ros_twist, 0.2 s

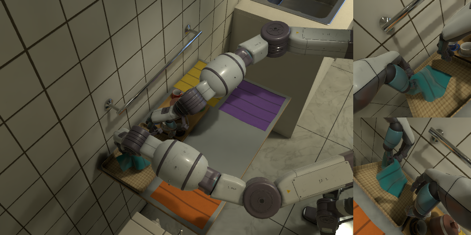R 896 209 104, 4 -1 -100, 100 8 4, 52, tips 22 22 153, 30 95 154, 5 95 154. L 985 356 121, 2 -1 -100, -89 45 -2, 0, tips 22 -50 152, 30 -70 154, 6 -67 154. Base. Camera 507 987 1278, 24 -58 -78, -94 -35 -2

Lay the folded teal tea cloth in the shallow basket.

right_twist: {linear: {x: 0.093, y: 0.019, z: -0.039}, angular: {x: 0.00, y: 0.06, z: 0.15}}
right_gripper: {position: 0.048}
right_thumb: {thumb_x: 0.000, thumb_y: 0.000, thumb_z: 0.000}
right_index: {index_x: 0.001, index_y: -0.005, index_z: 0.000}
right_middle: {middle_x: 0.000, middle_y: -0.020, middle_z: 0.000}
left_twist: {linear: {x: -0.004, y: -0.005, z: -0.001}, angular: {x: 0.00, y: 0.00, z: 0.00}}
left_gripper: {position: 0.000}
left_thumb: {thumb_x: 0.000, thumb_y: 0.000, thumb_z: 0.000}
left_index: {index_x: 0.000, index_y: 0.000, index_z: 0.000}
left_middle: {middle_x: 0.000, middle_y: 0.000, middle_z: 0.000}
cmd_vel: {linear: {x: 0.000, y: 0.000}, angular: {z: 0.00}}
